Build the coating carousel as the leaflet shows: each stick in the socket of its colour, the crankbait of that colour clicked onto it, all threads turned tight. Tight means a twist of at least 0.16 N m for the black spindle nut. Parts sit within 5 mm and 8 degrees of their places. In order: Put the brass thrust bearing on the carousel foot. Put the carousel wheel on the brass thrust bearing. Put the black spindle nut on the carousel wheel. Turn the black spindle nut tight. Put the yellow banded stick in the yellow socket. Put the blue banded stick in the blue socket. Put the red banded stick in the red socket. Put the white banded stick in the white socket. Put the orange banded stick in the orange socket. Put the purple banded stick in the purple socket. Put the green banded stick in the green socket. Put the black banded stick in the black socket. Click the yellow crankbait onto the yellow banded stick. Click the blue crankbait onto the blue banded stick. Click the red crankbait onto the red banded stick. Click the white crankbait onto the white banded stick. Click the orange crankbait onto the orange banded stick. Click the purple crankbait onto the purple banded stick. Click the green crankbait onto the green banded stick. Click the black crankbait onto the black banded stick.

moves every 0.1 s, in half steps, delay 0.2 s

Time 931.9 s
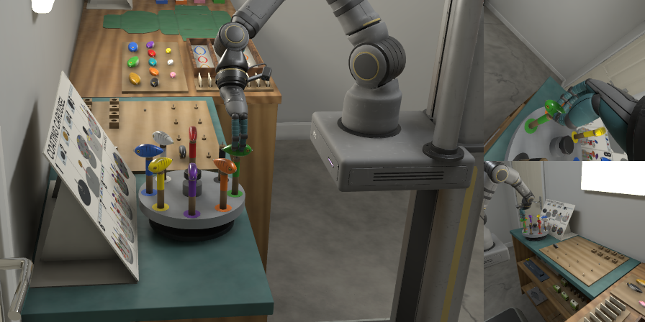C525 R504653593501600490507490401012t513527604i520552605m505550605e546573674

hold
hold
hold
R498500502t500506499i499496499m500497498
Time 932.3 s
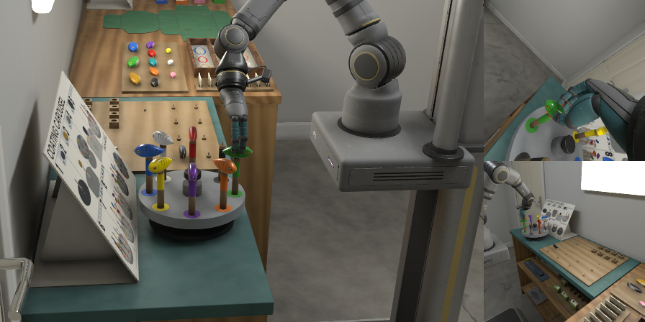C525 R504654593501600490507490401012t513527604i520552605m505550605e546573674

Rt501512497i499493498m500494497
R498502502500502500500t502520493i498489496m500491495
R498504502t502520492
Rm499490495
R498506502
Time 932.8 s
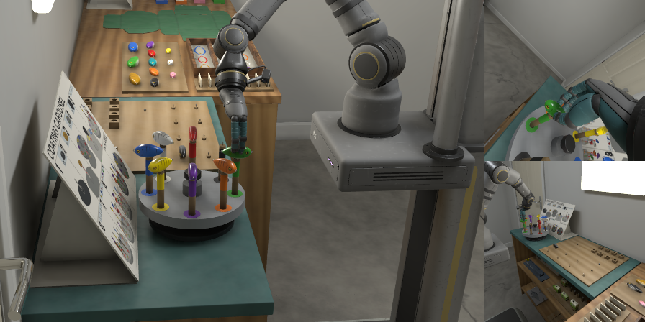C525 R504654593501600490507490401010t512528604i519552605m505550605e546574674

R500510500t502519493
R500514500
R500516500
R498520502
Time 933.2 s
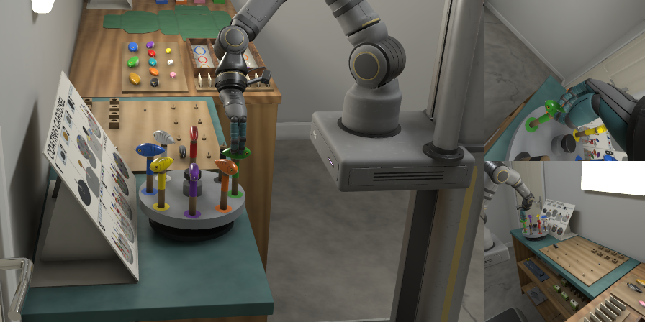C525 R504655593501600490506490401010t512529604i519551605m505550605e545574674

R498522502
R498524502
Rt504520492i499490497m500491496
hold
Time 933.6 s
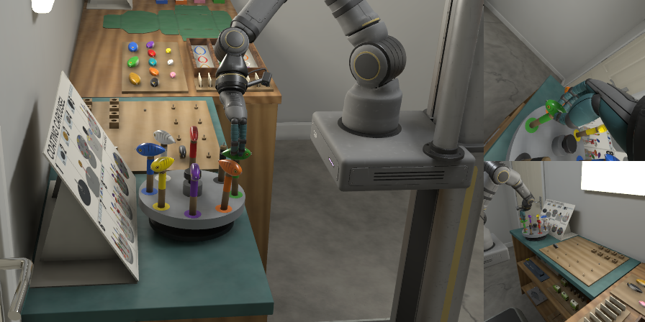C525 R504656593501599490506490401010t511528604i519552605m505550604e545574674

hold
hold
R499512504t502516495i499492498m500492498
R499504504t502512496i500493498m500494498
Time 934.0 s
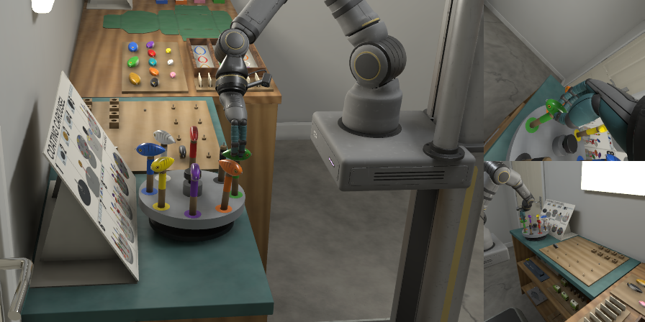C525 R504656593501599490506490401010t512529604i519552605m505551604e544575674

R499498504t502510497i500494498m500495499
R500496502t501507498i500496499m500496499
R500494502t500502500i499499500m500499500
R500494502500502500500t500499500i499500500m500501500
Rt500499500i499501500
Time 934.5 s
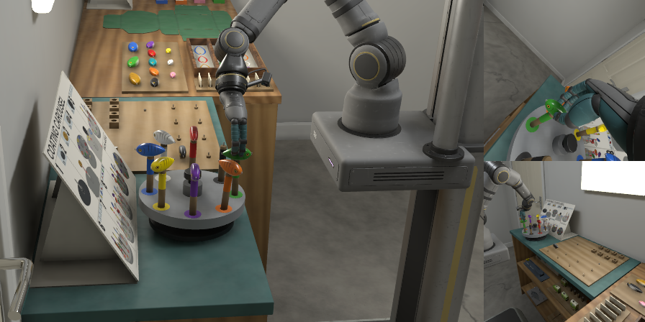C525 R504656593501600490506490401011t512528604i520553605m506551604e545574674

Rt500499500i500502500m500502500
Rt500498500i500503500m500503500
R500496500
R500480500t500495500i500503500m500504500
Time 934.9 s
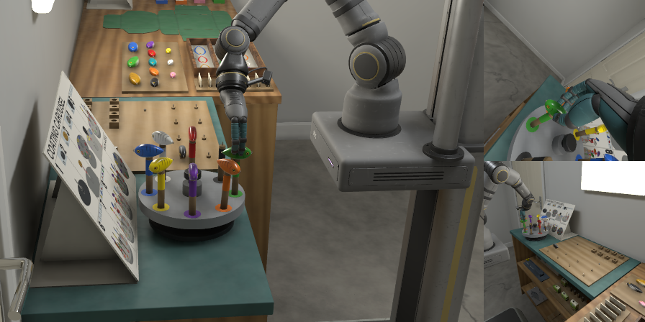C525 R504655593501600490505490401014t512526604i519554606m506552605e546574674

R500462502
R495444505500504500500t501496500
R487436512500508498500m500502501
R470446527500520498500
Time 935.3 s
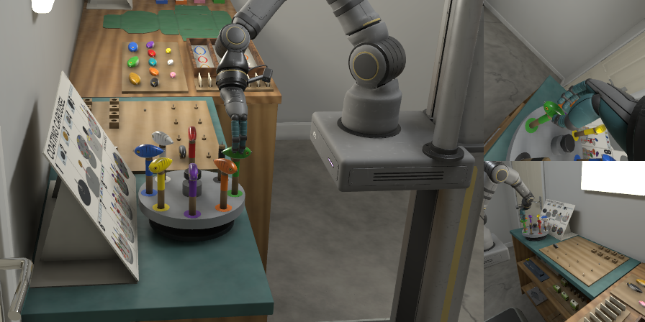C525 R504653593501600490505490401022t512523604i520557606m506556605e547573674

R455464542501530496500
R441482558501540496500
R436492567501546496500
R436498573502550498500
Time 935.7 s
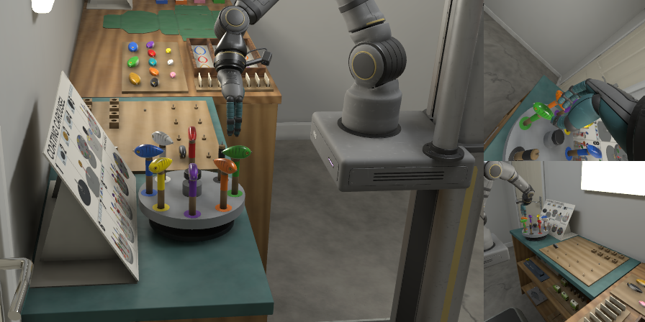C525 R500644597501600491495491401025t513521604i520558606m506558605e554569674

R438500575502552498500
R441500578502552498500
R443502578503552496500
R447502581503552496500
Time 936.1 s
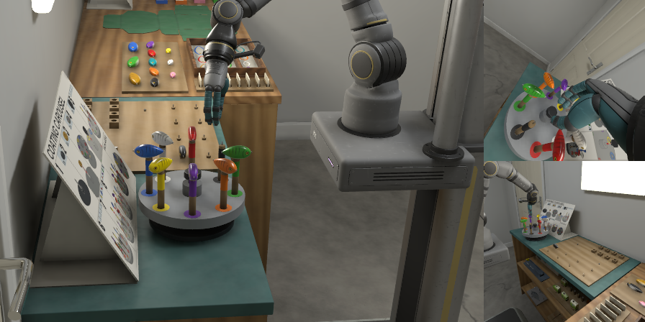C525 R490644608500600491469492405025t513521604i520558606m506558605e557567674

R451502582503552496500
R455508583502552498500
R458518585502552498500
R462536586504552499500
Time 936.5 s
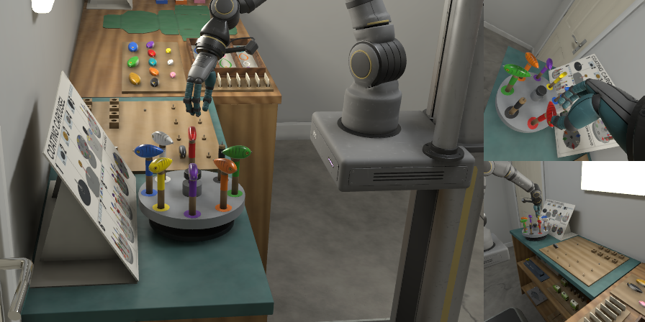C525 R482644620500600493445494417025t513521604i520558606m506558605e561566672

R466552589505552497500
R470566590505552497500
R473574593505552497500
R477578593504552499500
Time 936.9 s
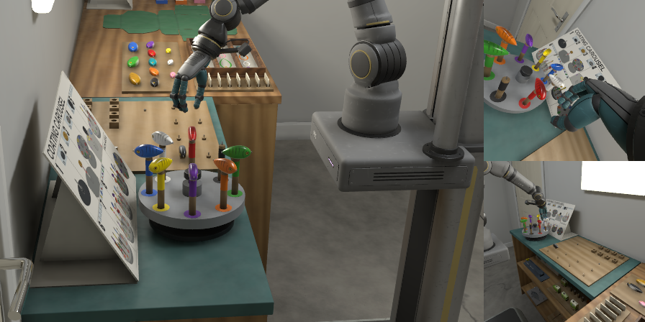C525 R476649633499600495424496435025t513521604i520558606m506558605e560566673

R481580594504552499500
R485582595506552499500
R489584596507550497500
R490586588507546497500
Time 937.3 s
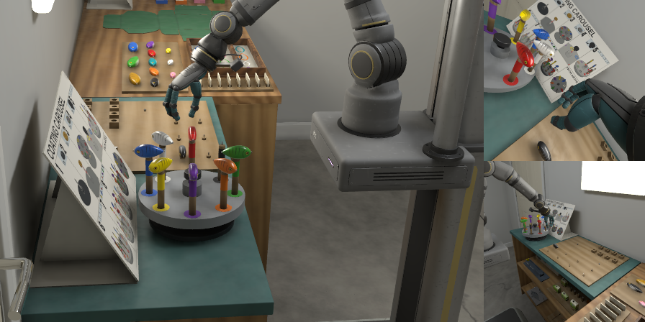C525 R473661647499600496409498458025t513521604i520558606m506558605e556568674

R495586575504538499500
R498578551504526499500
R500566529
R500544512502506500500
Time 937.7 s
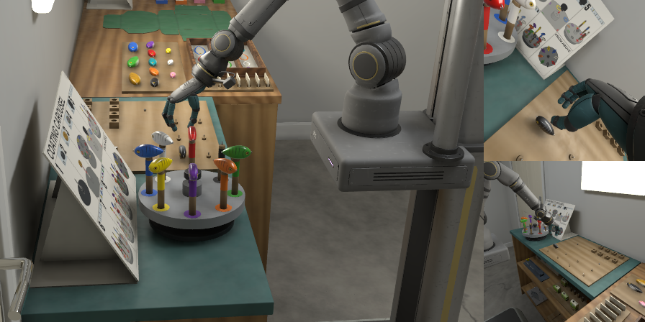C525 R471674660500600499402500481025t513521604i520558606m506558605e550572676

hold
hold
hold
hold
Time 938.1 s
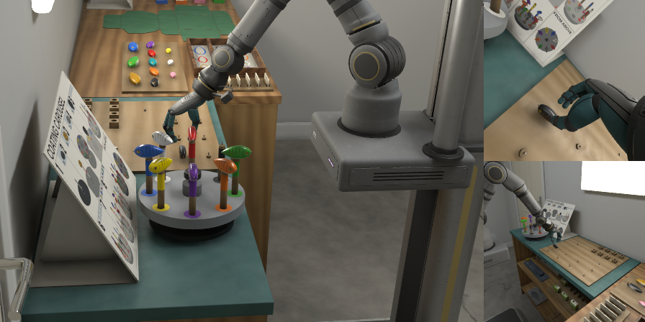C525 R471681663500600500401500485025t513521604i520558606m506558605e546574678

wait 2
R500506500
R502514500
R502528500
R500536500
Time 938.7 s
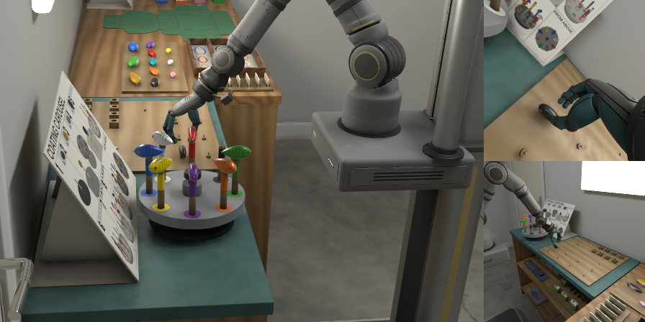C525 R471682663500600500401500485025t513521604i520558606m506558605e546575678

R500532500
hold
hold
Rt500503500i500496500m499497500
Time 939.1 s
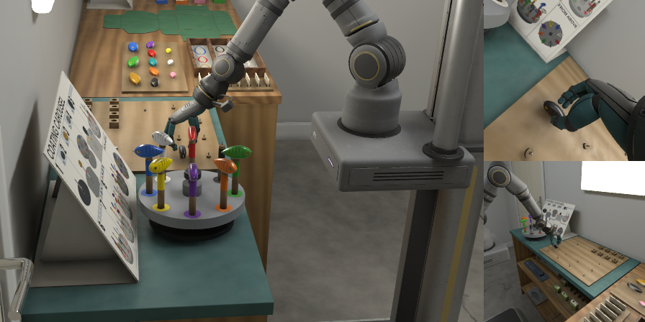C525 R471687663500600500401500485025t513521604i520558606m506558605e544577680

Rt500505500i500494500m499494500
hold
Rt500504501i500494500m500494500
Rt500503501i500494500m500494500
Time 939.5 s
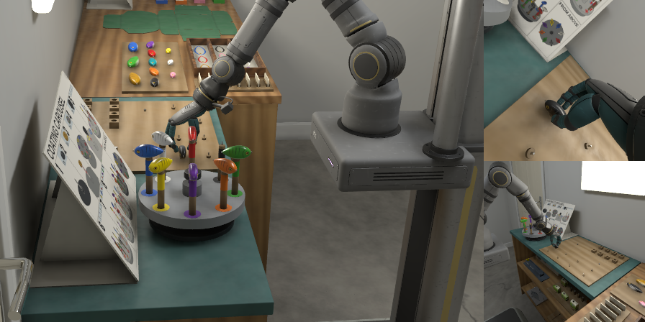C525 R471687663500600500401500485018t513524604i520554606m505555606e543578680

Rt500504500i500497500m500494500
Rt500503499i500497499m500499499
Rt500507497i500496498m500498498
R500502500t500506498
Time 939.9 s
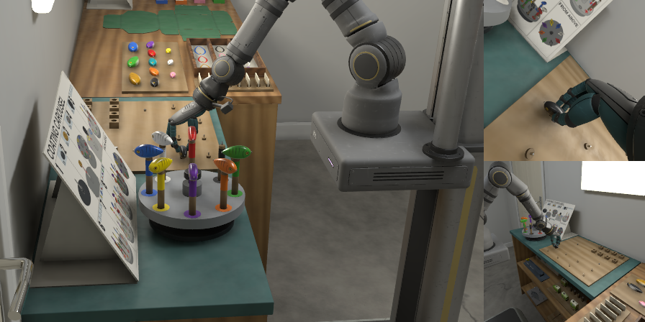C525 R471687663500600500401500485012t513526605i520551606m505550606e543578680

hold
Rt501505499
hold
hold
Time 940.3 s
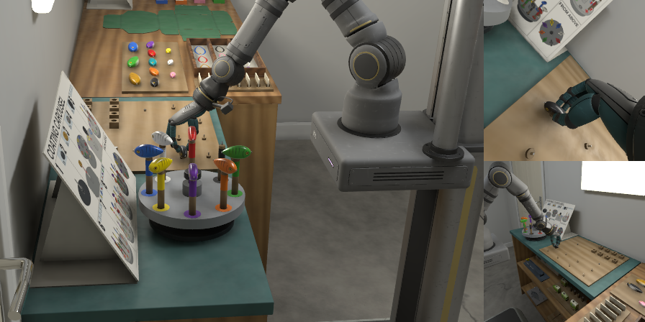C525 R471687663500600500401500485012t512526604i521550605m505550605e543578680

hold
R500490500
R500478500
R501456496500496500500
R504436493500490500500
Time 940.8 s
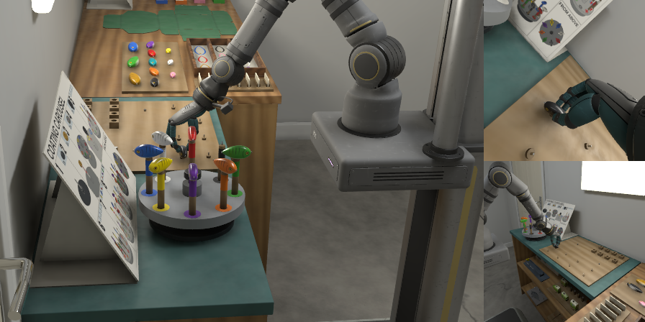C525 R471687663500600500401500485012t513526605i521550605m505550605e544577680

R508430481500476500500
R514434470500464500500
R518444463500454500500
R519450459500450500500
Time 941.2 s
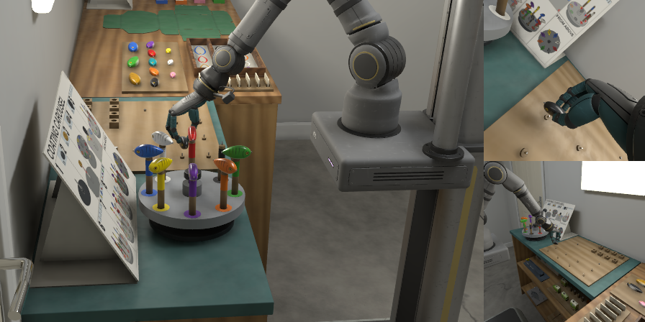C525 R472678661500600500402500478012t513526605i521550605m505550605e550573679

R519454459502448500500
R519456457502448500500
R519456457500446500500t502506498i499497499
R519456457500446500500
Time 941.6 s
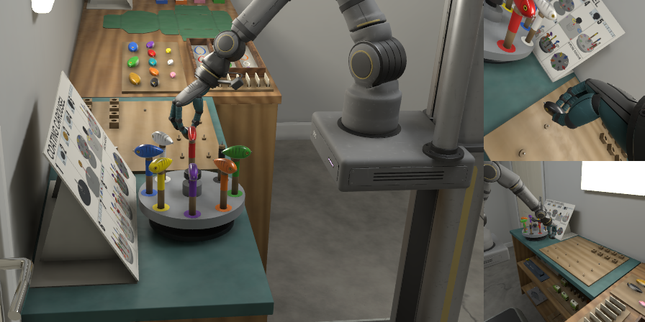C525 R475670655500600501411500454012t513526605i521550605m505550605e555572683

R519456457500446500500
R519458457500448500500
R519458457500448500500e505504507
R519458457500448500500
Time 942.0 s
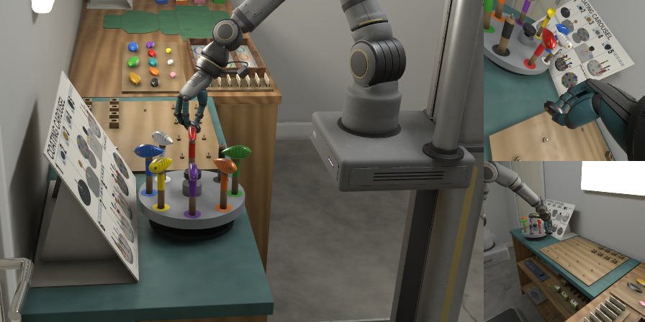C525 R478664648499600501428500431011t514526604i520550605m505550605e557572686

R519458457500446500500
R519456457500446498500
R519456457500446498500
R519458457500446500500
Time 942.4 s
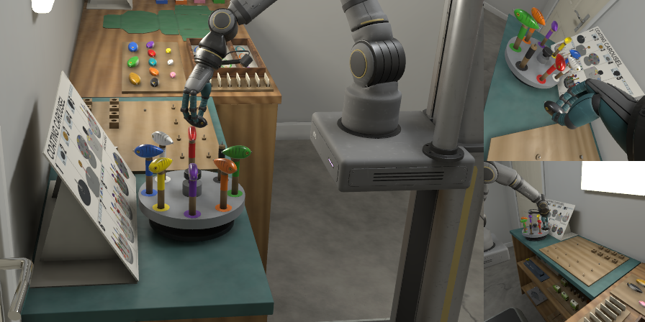C525 R481658642499600501446500416011t514526604i520550605m505550605e558572686

R519458457500448500500
R519458455500448500500
R519458457502448500500
R519460455502446498500
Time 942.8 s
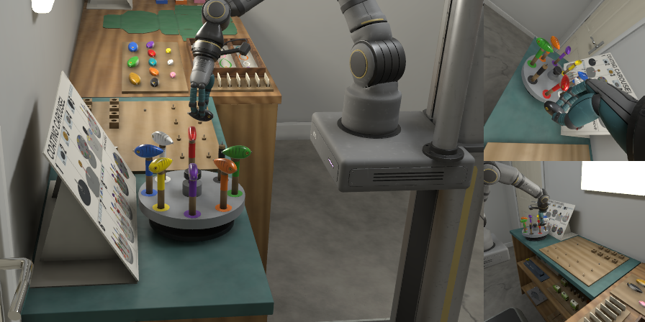C525 R484651635498600501475501403011t514526604i520550605m505550605e555574687

R519464457502446498500
R519468455500446498500
R519474457500448500500
R521480457500448500500
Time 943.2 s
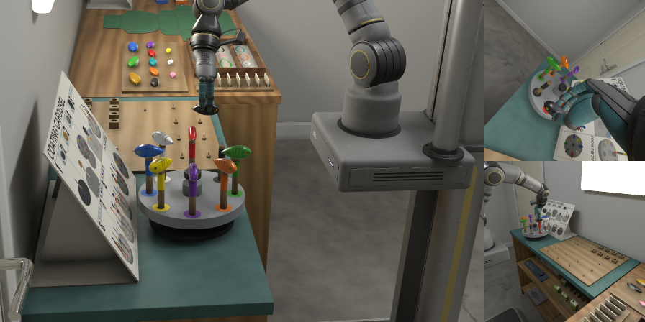C525 R487645628498600502503502400011t514526604i520550605m505550605e551576685

R519488457502448500500
R519494457502448500500
R519500457502446498500
R519504457500448498500
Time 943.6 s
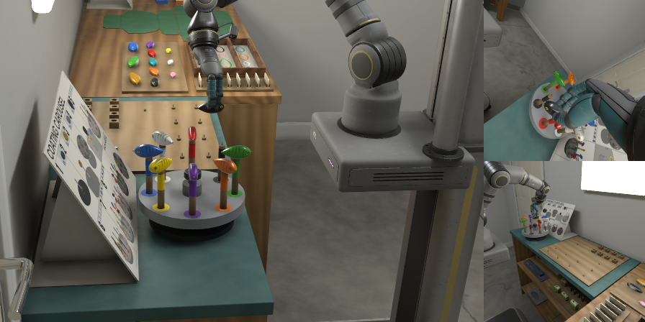C525 R490642621498600502531502405011t514526604i520550605m505550605e545578683

R519508457500448498500
R519512455500448500500
R519520457502448500500t500505499i499496499
R518530461502452500500
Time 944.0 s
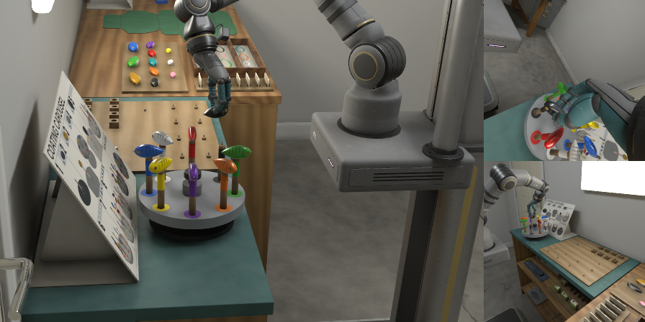C525 R493643615498600502556503417011t514526604i520550605m505550605e538582679

R514540472502466500500
R507546483500478500500
R506536493500490500500
hold
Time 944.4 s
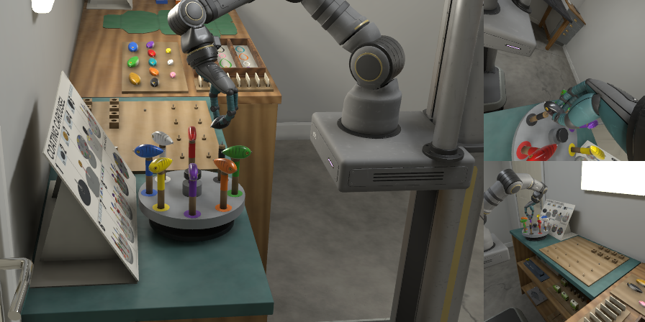C525 R495646609497600502572503431012t513526604i520550605m505550605e533586675

hold
hold
hold
hold
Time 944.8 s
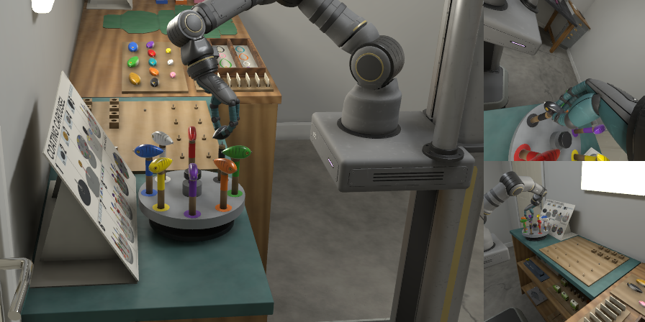C525 R496651608497600502575503434012t513526604i520550605m505550605e531588675

R500500500502506502500
R500502498505516505500
R502506498505520507500
R502508498
R502508500502510502500
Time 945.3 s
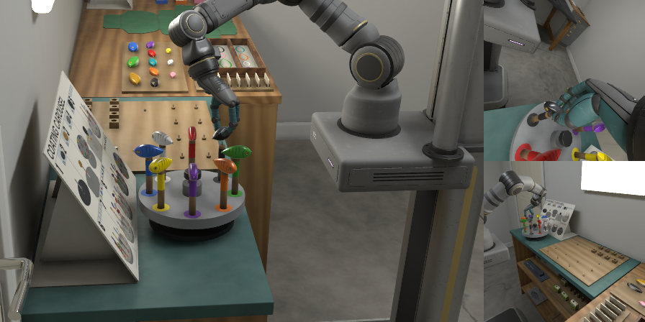C525 R496651608495600504572506430012t513526604i520550605m505550605e533586675

R500508500
R500510500
R500510502
R500508502
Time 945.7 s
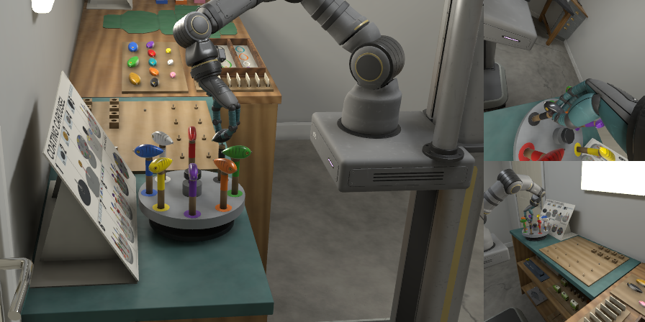C525 R496653608494600505568507427012t513526604i520550605m505550605e533585675

hold
hold
hold
R500500500
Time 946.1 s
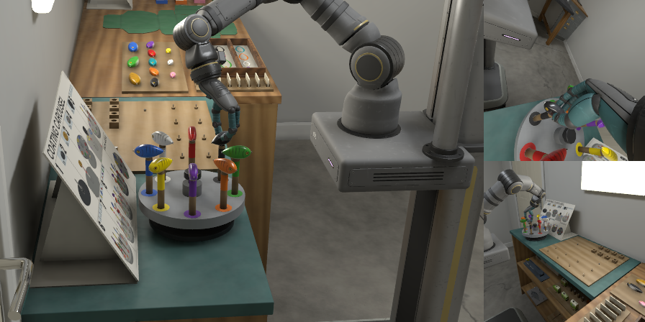C525 R496654608495600505568507427012t513526604i520550605m505550605e533586675

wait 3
R500500502t501508498i499495498
Rt501514496i499492497m500495498
R502502502t502521492i498489496m500491496
R502504502t503522492i498488496
R500506502m499490496
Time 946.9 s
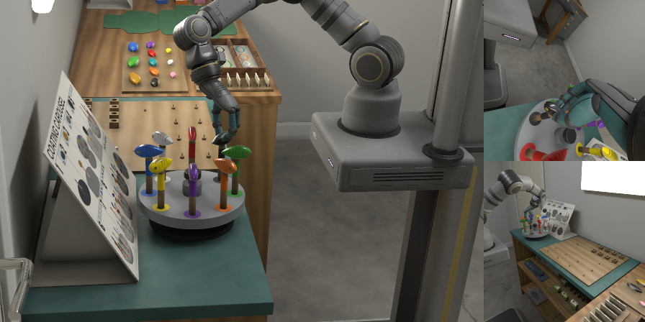C525 R496654608495600505568507427010t513527604i520550605m505550605e533586675

R500508502m499490495
R498510502
R498514502
R498518502
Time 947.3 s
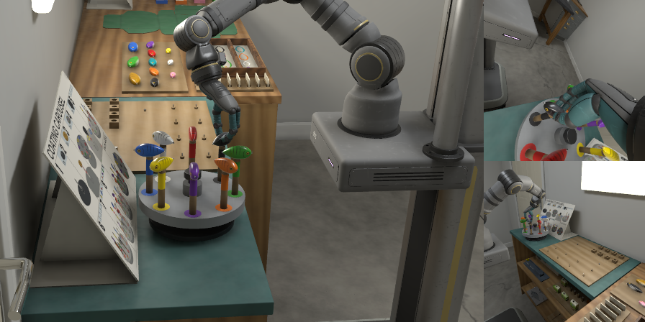C525 R496655608495600505568507427009t513527604i520549605m506550605e533586675

R498520500
R498524502
R498526502
hold
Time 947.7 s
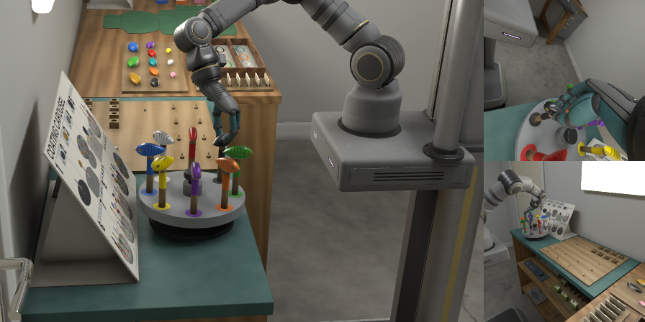C525 R497655608494600504568507427010t513527604i520549605m506550605e533586675

R498522502
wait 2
R495512503t503520493i498492497m499492497
R495504503t502516495i498493498m499494498
R495500503t502514496i499495498m499495499
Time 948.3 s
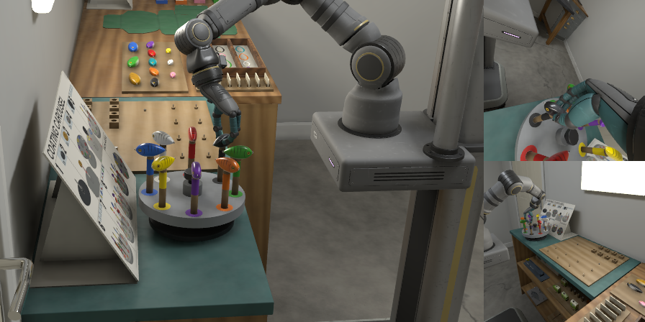C525 R497656608494600504568507427010t512526604i520548605m506549604e532586675

R496498501t502511497i499496499m499496499
R498496502500502500500t502510498m499496499
R498496502t502508498i499496499m499497499
R498496502i499496499
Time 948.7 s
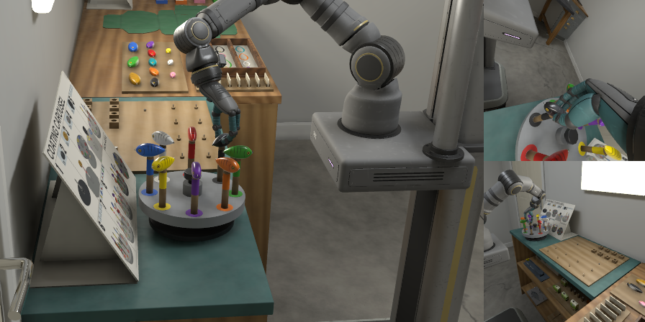C525 R496655608495600505568507427011t512526604i520549605m506550605e533586675

Rt501507499
Rt501506499
Rm500497499
hold
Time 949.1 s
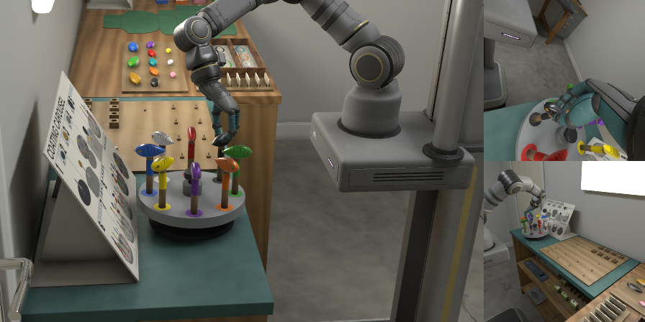C525 R496655608494600505568507427011t512526605i520550606m505550605e533586675

Rt501506498i500497499m500498499
hold
R497498504
R494498507500498500500i499497499
R490496510500496500500
R490498510
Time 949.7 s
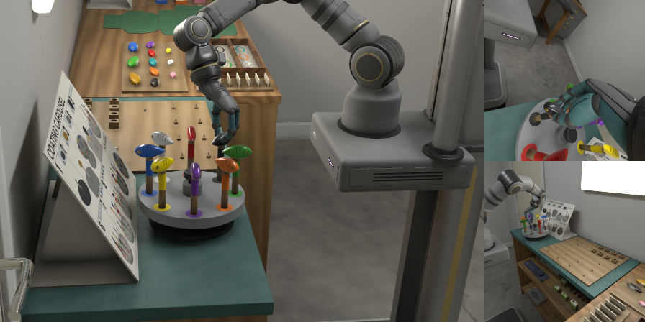C525 R496654608494600505568507427011t512526604i520550606m505550605e533586675

R488498510500496500500
R488500510500496500500
R488500508500496500500
R491500506
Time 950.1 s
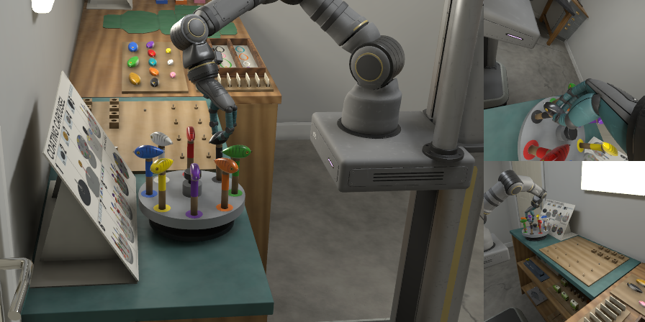C525 R494654610494600505569507428011t512526604i520550606m505550605e532587676

R498500502
R505500497
R511500494t500505499
R514500493
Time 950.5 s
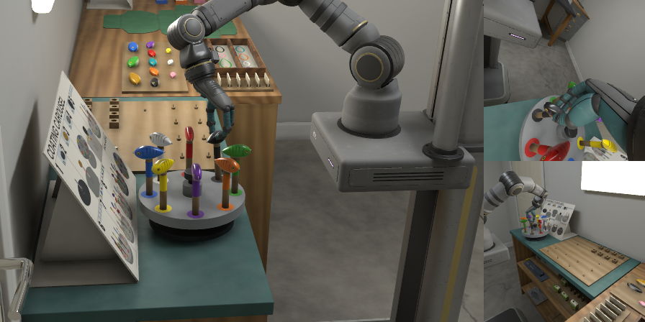C525 R493654610494600504570507429011t512526604i520549606m505550605e532587675

R511500494
hold
R502500498
hold
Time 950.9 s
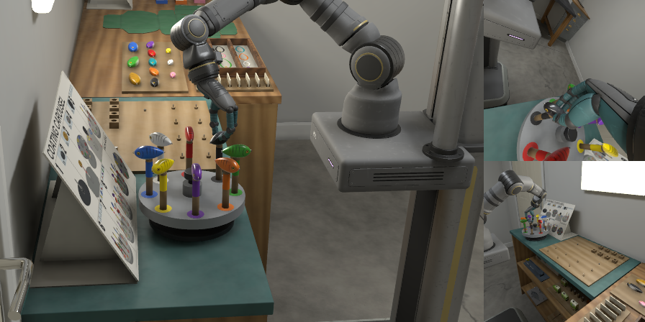C525 R495654609494600505570507429011t511526605i520549606m505550605e533586675

hold
Rt500503499i500498499m500499499
Rt500499500i500499500m500499500
Ri500501500m500501500
Rt500498500i500502500m500502500
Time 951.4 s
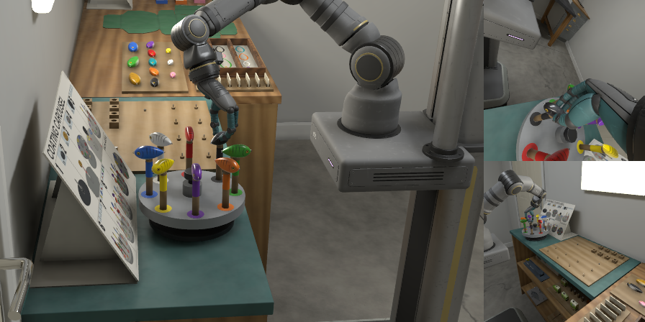C525 R495654609494600505570507429012t511525605i520549605m505550605e533586675

Rt500498500i500503500m500503500
R500496500t500501500i500501500m500501500
R500480500t501496500i500507500m500506500
R498458502t501494500i500509500m500508500
R492440509t501494500m500508500
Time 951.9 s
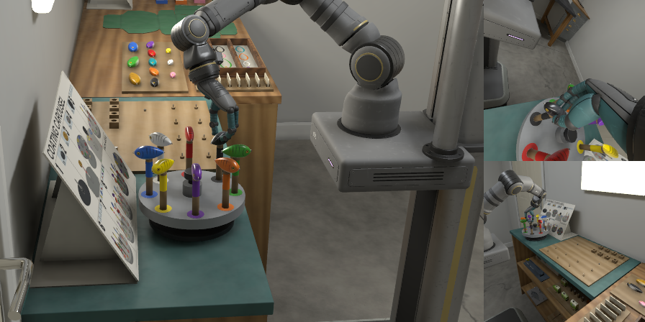C525 R495654609494600505570507429016t511523605i520552606m505552605e533586675

R484430519t501497500
R467438544
R448450573
R440460604
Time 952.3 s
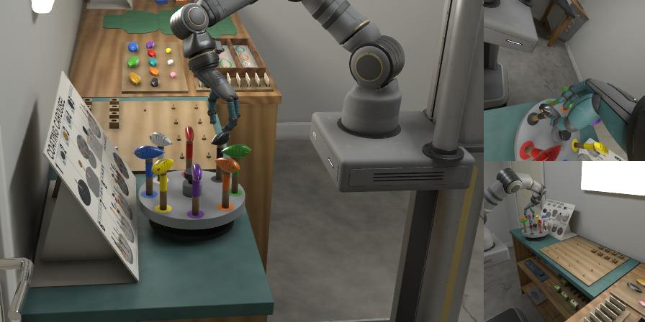C525 R495647610494600504570507429029t512518605i520560606m505560605e534584675

R442464625
R457466640
R478466649e527500550
R501468647e540492555
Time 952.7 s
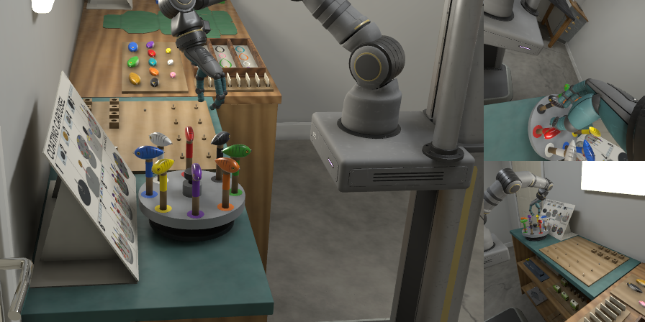C525 R486639625494600504570507429030t512518605i520561606m505560605e536585679

R519472638e550486555
R528486614
R528502585
R520522553
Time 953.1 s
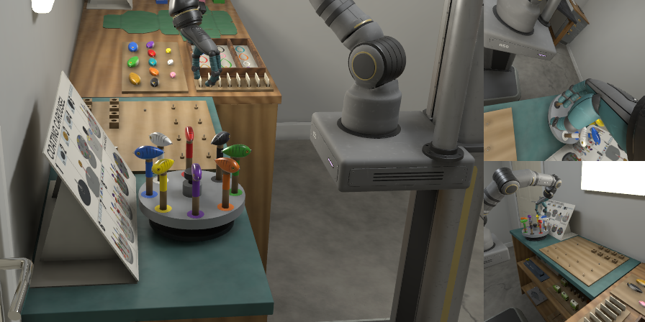C525 R485635647494600504570507429030t512518605i520561606m505560605e542583688

R512536529
R505532513
hold
hold
